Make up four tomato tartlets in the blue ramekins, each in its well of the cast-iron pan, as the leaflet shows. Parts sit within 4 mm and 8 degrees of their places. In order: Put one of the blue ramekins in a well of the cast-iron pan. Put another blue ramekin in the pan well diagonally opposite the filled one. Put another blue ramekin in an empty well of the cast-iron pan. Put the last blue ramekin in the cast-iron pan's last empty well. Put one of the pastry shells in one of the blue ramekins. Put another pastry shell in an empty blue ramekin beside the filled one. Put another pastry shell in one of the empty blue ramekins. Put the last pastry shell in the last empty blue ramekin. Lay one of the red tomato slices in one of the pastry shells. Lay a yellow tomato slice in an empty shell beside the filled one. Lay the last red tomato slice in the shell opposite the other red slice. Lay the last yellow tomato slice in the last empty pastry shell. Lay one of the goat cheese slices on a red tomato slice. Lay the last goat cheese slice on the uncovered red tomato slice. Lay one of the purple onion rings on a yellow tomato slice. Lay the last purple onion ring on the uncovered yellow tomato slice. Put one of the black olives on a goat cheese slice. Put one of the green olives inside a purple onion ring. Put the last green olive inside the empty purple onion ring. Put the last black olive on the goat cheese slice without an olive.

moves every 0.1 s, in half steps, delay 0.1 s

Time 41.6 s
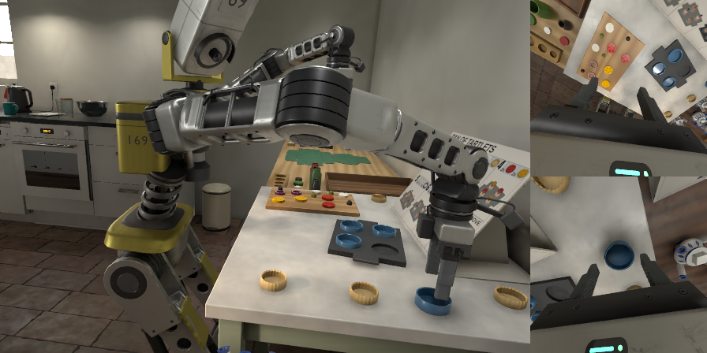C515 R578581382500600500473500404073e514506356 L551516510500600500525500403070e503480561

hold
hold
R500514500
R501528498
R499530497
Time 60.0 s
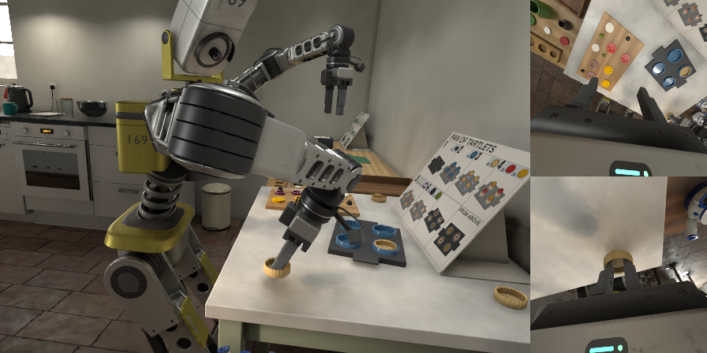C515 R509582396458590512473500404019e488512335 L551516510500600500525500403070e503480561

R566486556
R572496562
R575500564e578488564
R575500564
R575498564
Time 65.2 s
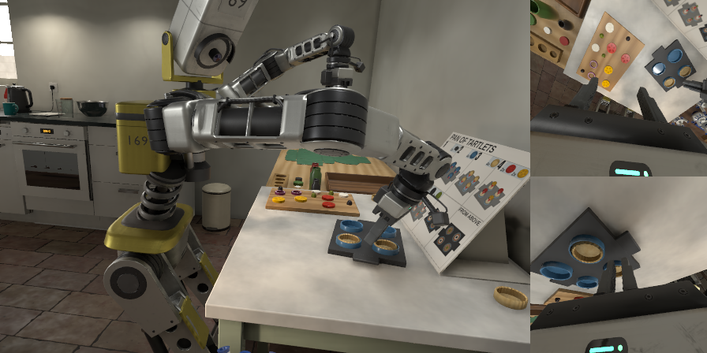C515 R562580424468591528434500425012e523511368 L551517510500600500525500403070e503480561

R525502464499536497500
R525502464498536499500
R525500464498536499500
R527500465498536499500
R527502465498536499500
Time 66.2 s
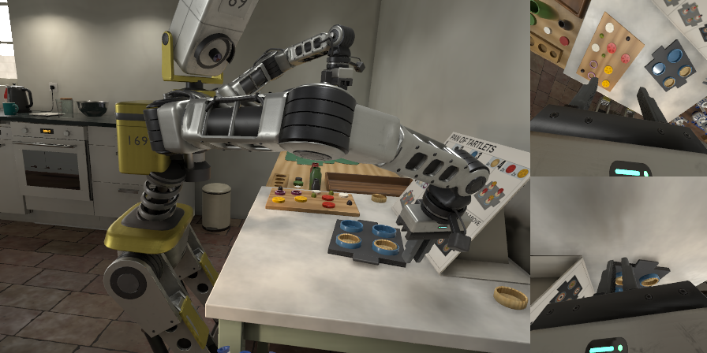C515 R577580404495592539401501485012e516510357 L551517510500600500525500403070e503480561

R534502472497536501500
R535502475498536499500
R538500477498536499500
R538500477497538501500
R539500480497536501500
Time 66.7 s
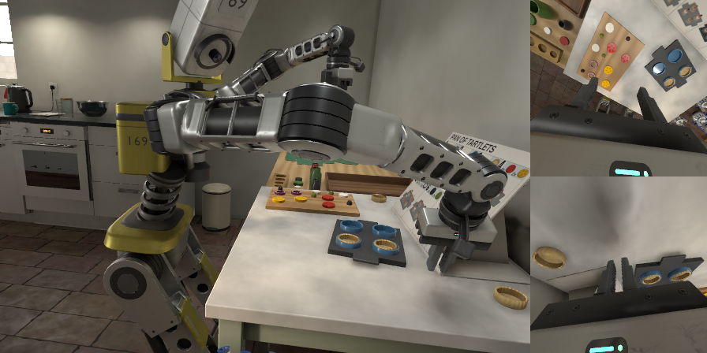C515 R588581396509593537403500523012e517510358 L551516510500600500525500403070e503480561

R541500481498536499500
R540502482498536499500
R541502483499536502500
R543500485499536502500
R542500489498536499500
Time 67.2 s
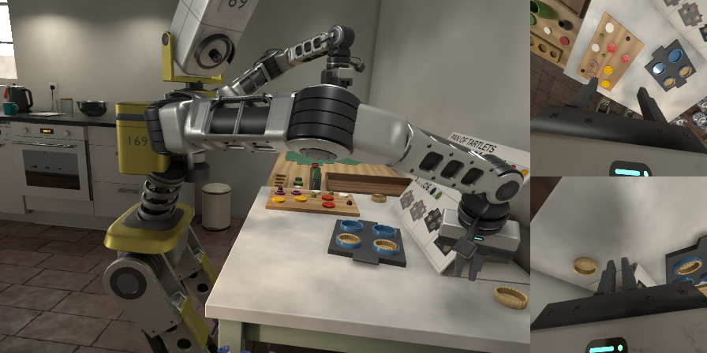C515 R598581392519593531414500552012e519511361 L551516510500600500525500403070e503480561

R544500490498536499500
R543502492499538502500
R543502492499536502500
R545500493497534501500
R541500495497528501500
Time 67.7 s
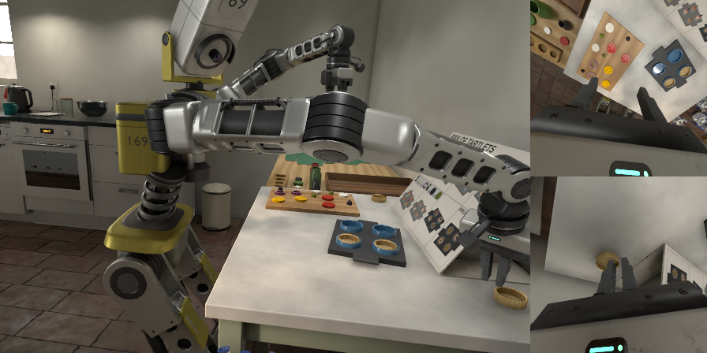C515 R610581389527594523437499578012e525513370 L551516510500600500525500403070e503480561

R534500498498520499500
R523502498500512500500
R513500499500506500500
hold
hold
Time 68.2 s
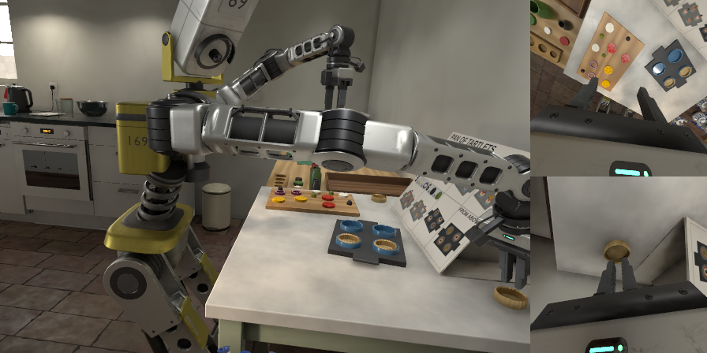C515 R617581388530594517451500587012e530519382 L551516510500600500525500403070e503480561

hold
hold
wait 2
R504514498500506500500
R507528497500510500500
R506532499500508500500
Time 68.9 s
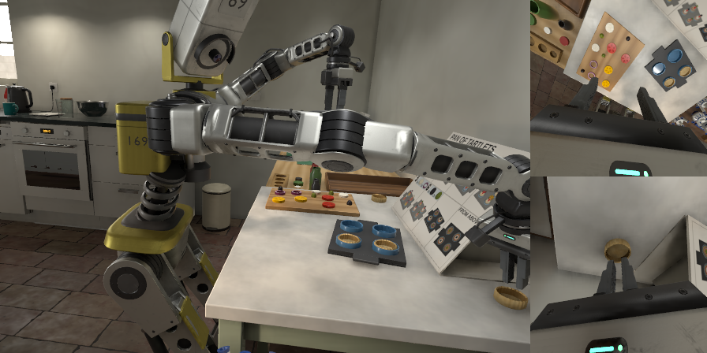C515 R618582388530594516452500588012e530520383 L551516510500600500525500403070e503480561

R503524499
R500518500
R500512500
R500506500
R500506500500500500510
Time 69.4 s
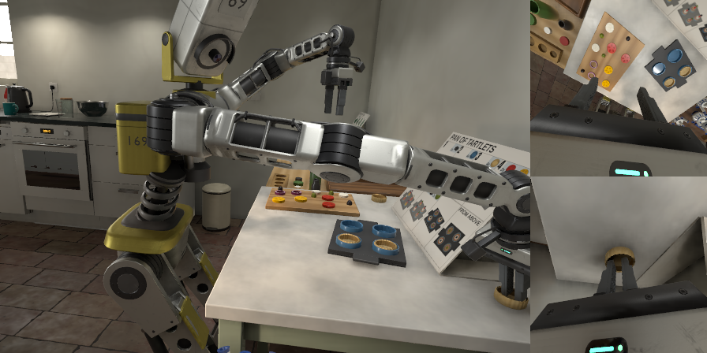C515 R619588388531594515456500590012e531525386 L551516510500600500525500403070e503480561

hold
hold
hold
R500492500
R497482501
R493468500500496500500
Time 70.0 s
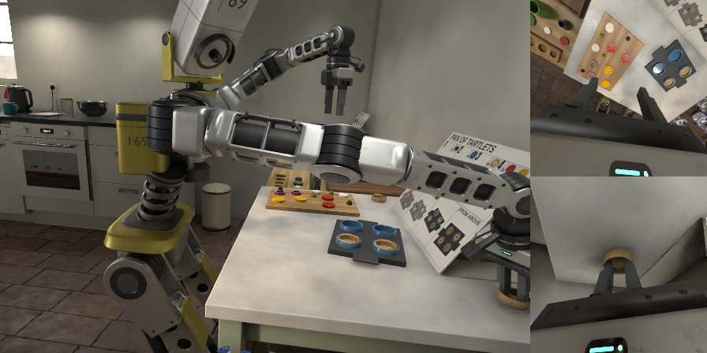C515 R619588388531594515456500590020e530523385 L551516510500600500525500403070e503481561

R483460501500490500500
R467466503502488501500
R452478505502490501500
R439486506500490500500
R421492512500486500500e447462419
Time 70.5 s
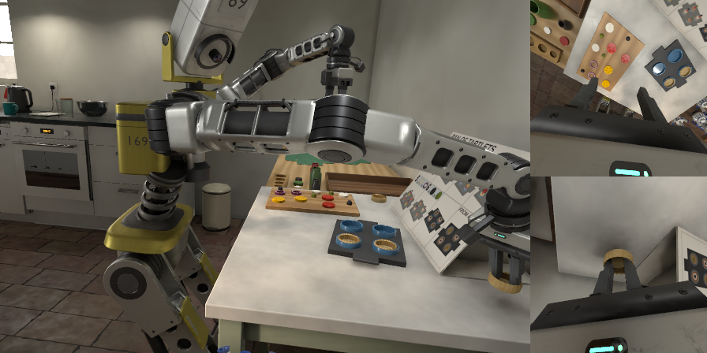C515 R612580388530594518449500586020e525512372 L551516510500600500525500403070e503481561

R408498522500484500500e445474423
R409500542502484501500
R421500561501484503500e471488467
R440500580499484502500e493492493
R457500591499484502500e510492514
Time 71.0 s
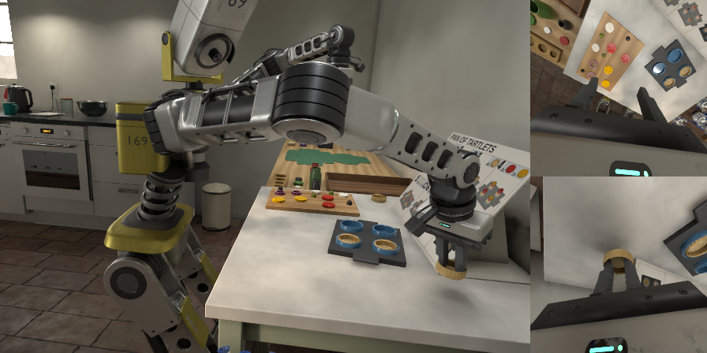C515 R588579399527594521437501578020e513504355 L551516510500600500525500403070e503480561

R471500598501484503500e523492531
R479502600502484501500
R485502602500484500500
R490500602500484500500
R491498601500484500500
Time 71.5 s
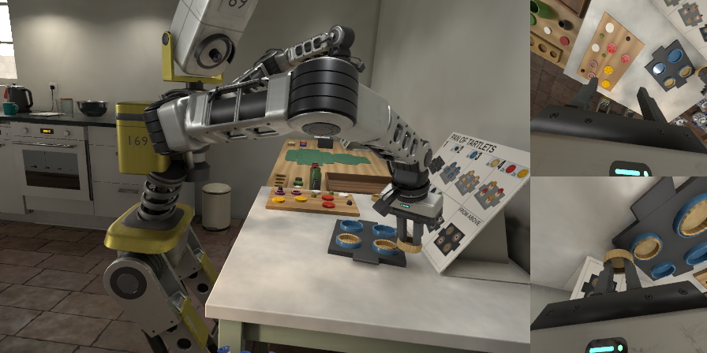C515 R582579423524594525427501569020e519503363 L551516510500600500525500403070e503480561

R491500596502484501500
R492500587502486501500
R494500572500488500500e520498551
R496500552500490500500
R497498531501494498500
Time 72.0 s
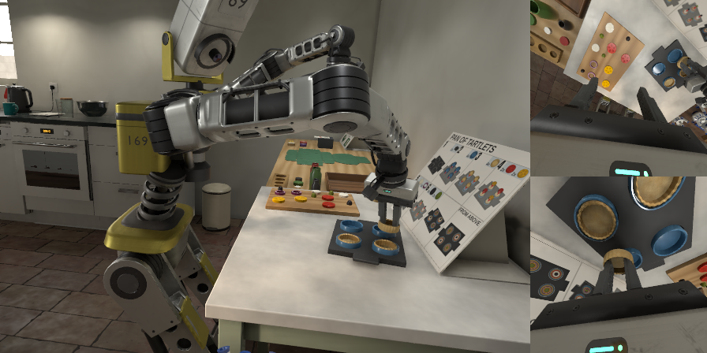C515 R580579449519594528418500557020e527503381 L551516510500600500525500403070e503480561

R498500515
R500500504500498500500
hold
hold
R500500500
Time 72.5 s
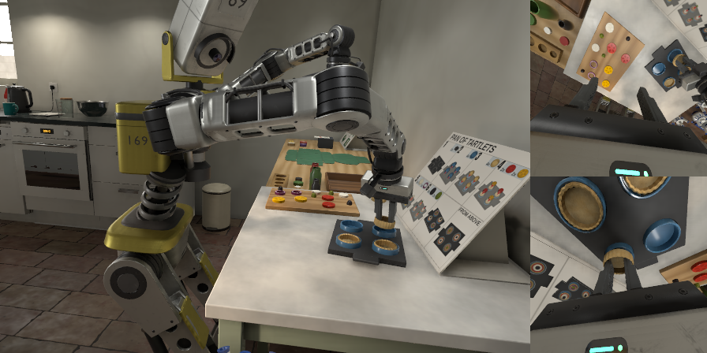C515 R579579452519594528417500555020e528503382 L551516510500600500525500403070e503480561

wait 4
R508502510
R513506517
R510514518
R508518510
R504520505
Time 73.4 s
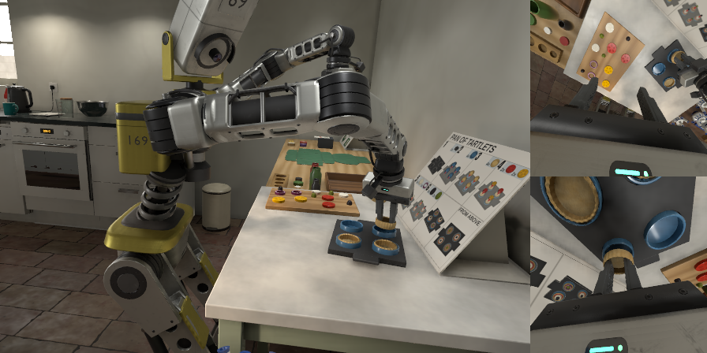C515 R581581455519594528416500555020e529505385 L551516510500600500525500403070e503480561

R502518501
R502514501
R500510500
R500508500
R500506500
